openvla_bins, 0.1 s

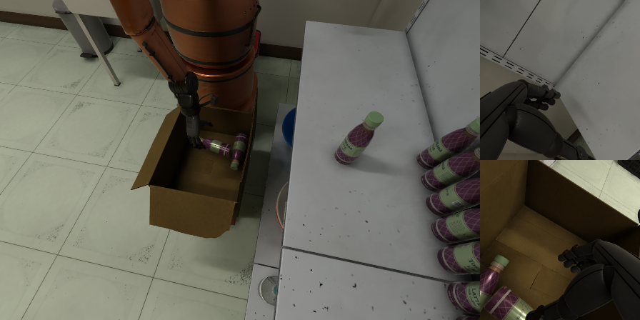R -124 -89 838, 39 24 89, -33 94 -11, 76, tips 13 -5 104, 17 83 105, 3 84 105, -11 85 102. L 288 -630 701, 0 49 87, -98 -17 10, 81, tips 13 10 103, 18 -89 104, 3 -89 105, -11 -90 102. Camera 1191, 0 -49 -87

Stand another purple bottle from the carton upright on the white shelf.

125 130 145 131 129 129 240 128 128 128 128 128 128 128 128 128 128 128 128 128 128 128 128 128 128 255 128 128 128 128 128 128 128 128 128 128 128 128
